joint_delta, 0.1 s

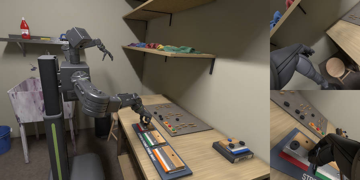R joints 102 89 -119 128 45 -56 66, 436 -356 68, 0 0 -100, 99 -17 0, 10, tips 14 24 104, 13 55 105, 5 38 53, -9 36 47, -18 35 42. L joints 38 119 -15 109 115 -69 10, 379 448 372, 0 0 -100, -100 0 0, 81, tips 13 10 103, 18 -89 104, 3 -90 105, -11 -90 102, -24 -88 86. Torso joints 666. Base. Camera 27 -1065 559, 39 87 -31, 92 -40 6

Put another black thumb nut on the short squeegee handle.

R494522498498495544502490t501514496i502487496m500500501r500500500l500500500 L501500499500500500500500
